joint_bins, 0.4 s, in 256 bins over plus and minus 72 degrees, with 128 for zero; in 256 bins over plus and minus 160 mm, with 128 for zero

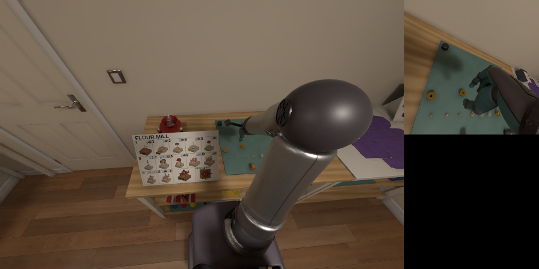R joints 17 15 3 122 -40 7 45, 491 -112 164, 0 0 -100, 93 -37 0, 18, tips 15 24 124, 15 70 126, 7 43 74, -10 40 66, -21 39 59. Torso joints 727. Base. Camera 19 148 759, 65 -5 -76, -8 -100 0

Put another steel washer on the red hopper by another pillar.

155 143 133 127 123 111 113 47 128 128 128 128 128 128 128 128 128 128 128 128 128 128 128 128 128 128 128
